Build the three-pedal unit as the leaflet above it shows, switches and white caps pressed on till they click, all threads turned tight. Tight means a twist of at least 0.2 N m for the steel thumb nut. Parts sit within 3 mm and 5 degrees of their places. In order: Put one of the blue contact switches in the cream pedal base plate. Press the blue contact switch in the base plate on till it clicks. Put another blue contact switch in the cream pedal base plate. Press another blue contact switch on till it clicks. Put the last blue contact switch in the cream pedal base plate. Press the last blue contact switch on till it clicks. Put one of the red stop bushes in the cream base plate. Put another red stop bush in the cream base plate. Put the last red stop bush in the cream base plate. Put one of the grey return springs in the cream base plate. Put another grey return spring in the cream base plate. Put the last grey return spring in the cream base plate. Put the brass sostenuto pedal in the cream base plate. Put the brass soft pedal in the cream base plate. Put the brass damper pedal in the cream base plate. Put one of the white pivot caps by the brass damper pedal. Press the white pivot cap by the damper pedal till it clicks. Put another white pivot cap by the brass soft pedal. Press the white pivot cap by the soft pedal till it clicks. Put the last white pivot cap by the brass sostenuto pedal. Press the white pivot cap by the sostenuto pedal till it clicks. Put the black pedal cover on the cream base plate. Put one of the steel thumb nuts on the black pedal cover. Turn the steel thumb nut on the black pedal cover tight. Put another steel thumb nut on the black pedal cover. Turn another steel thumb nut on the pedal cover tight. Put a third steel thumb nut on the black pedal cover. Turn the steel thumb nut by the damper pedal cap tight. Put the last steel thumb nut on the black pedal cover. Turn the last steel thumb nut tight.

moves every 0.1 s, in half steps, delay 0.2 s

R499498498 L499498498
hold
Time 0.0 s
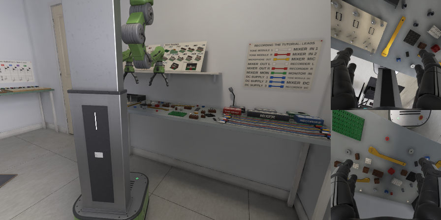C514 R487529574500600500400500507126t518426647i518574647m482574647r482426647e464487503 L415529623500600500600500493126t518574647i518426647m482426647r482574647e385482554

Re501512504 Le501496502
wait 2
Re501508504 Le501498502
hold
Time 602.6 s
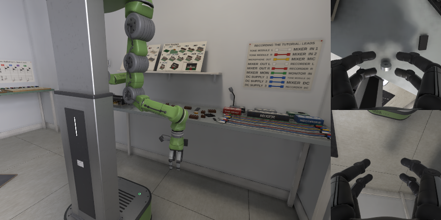C514 R517615422500600500523500597060t518462647i518538647m482538647r482462647e456535466 L426578588500600503599500511035t518525631i518475630m482475630r482526631e389513519

L501514497
L499504498
hold
hold
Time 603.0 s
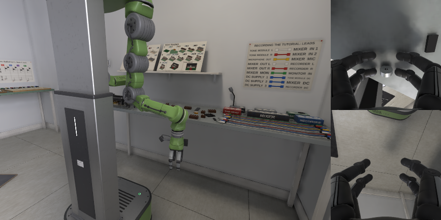C514 R517615422500600500523500597060t518462647i518538647m482538647r482462647e456535466 L426584588499600503599500512034t518525631i518475630m482475630r482526631e389514519

hold
Lt500495500i500505500m500505500r500494500
Lt500490500i500510500m500510500r500489500
Lt500498499i500504499m500504499r500496499
Lt500502500i500501500m500501500r500499500
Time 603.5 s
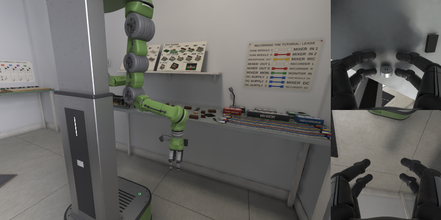C514 R517615421500600500523500597060t518462647i518538647m482538647r482462647e456535466 L426584588500600503599500512033t518524631i518476630m482475630r482525631e389515518

Lt500499500i500504500m500499500r500499500
Lt500497500r500499500
Lt500495500r500499500
Lt500499499i500501499m500502499r500497499
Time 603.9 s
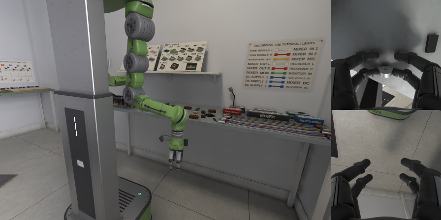C514 R517615422500600500523500597060t518462647i518538647m482538647r482462647e456535466 L426584588500600503599500512024t518521631i518481630m482480630r482520631e389515518

Lt500497497i500506496m500509496r500491496
Lt500494495i500511493m500514493r500486492
Lt500492496i500512493m500515492r500485492
Lt500495498i500508496m500514493
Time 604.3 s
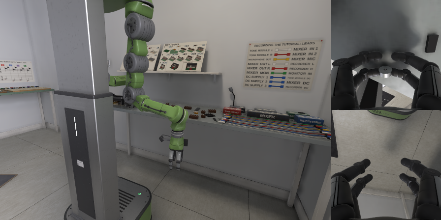C514 R517615422500600500523500597060t518462647i518538647m482538647r482462647e456535466 L426584588500600503599500512012t518516629i518487628m482481630r482518630e389515518

Li500503500
Li500500501r500487494
Lt500505505i500489507m500504502r500498502
hold
Lm500505501r500497501
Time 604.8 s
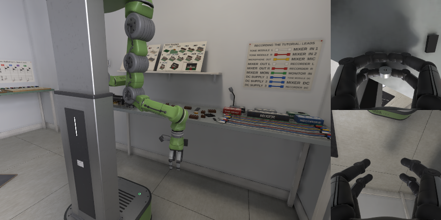C514 R517615422500600500523500597060t518462647i518538647m482538647r482462647e456535466 L426584588500600503599500512000t518510626i518496624m482482629r482517629e389515518

Lm500506500r500495500
L499496498m500507499r500495499
L500488500m500507498r500494498
L500480500m500507497r500493497
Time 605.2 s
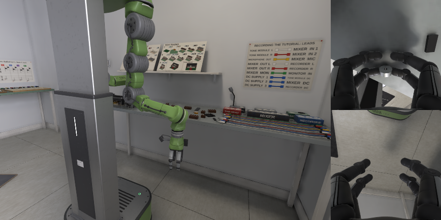C514 R517615421500600500523500597060t518462647i518538647m482538647r482462647e456535466 L426583588500600503599500512013t518515631i518486631m482482633r482518633e389514518

L500472500m500508496
L499470498r500492496
L499472498m500509496r500491496
L499482498m500509495r500490495
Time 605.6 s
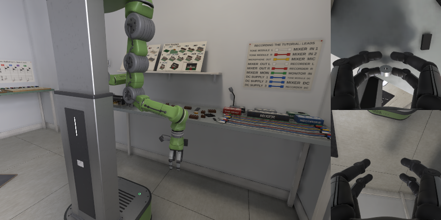C514 R517615422500600500523500597060t518462647i518538647m482538647r482462647e456535466 L426579588500600503599500512014t518515631i518485631m482482633r482519633e389513518

Lr500490495
Lm500510494r500489494
L497498499r500489494
hold
L499498498503500501500m500511494r500488493
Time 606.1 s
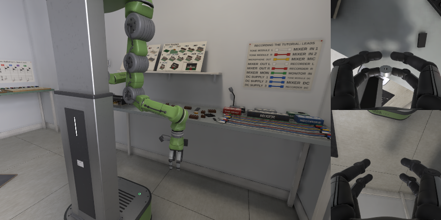C514 R517615421500600500523500597060t518462647i518538647m482538647r482462647e456535466 L426576588500600503599500512014t518515631i518485631m482482632r482518632e389512518

L500498500506500501500
L500498500514500503500m500512494r500488493
L500496500525498505500r500488494
L500494500535500505500m500513493r500487493
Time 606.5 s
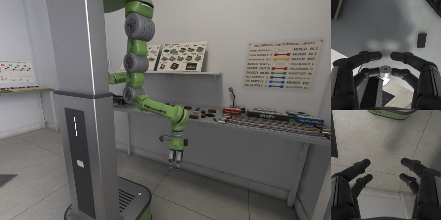C514 R517615422500600500523500597060t518462647i518538647m482538647r482462647e456535466 L426575588499600505599500512014t518515631i518485631m482482631r482518631e389512517

L500492500542500505500m500514493
L500492500547500505500
L501492502548500506500r500486493
L502494499548500506500m500515492
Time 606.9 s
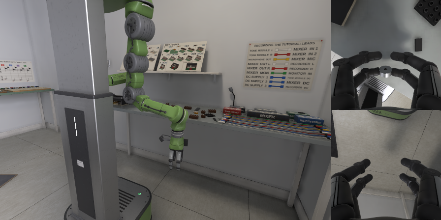C514 R517615421500600500523500597060t518462647i518538647m482538647r482462647e456535466 L427574589496596529599501512014t518515631i518485631m482482631r482517631e385516508

L502496499548500506500r500485493
L501498497548500506500m500516492
L501500497548500506500
L502504496548500506500r500484493
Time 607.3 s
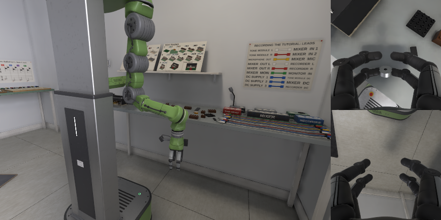C514 R517615421500600500523500597060t518462647i518538647m482538647r482462647e456535466 L427573590492580560599501513014t518515631i518485631m482482631r482517631e377519498

L501506494548500506500m500517492
L500508493548502506500m500517491r500483492
L500510493549500508500
L500508493548500506500m500518491
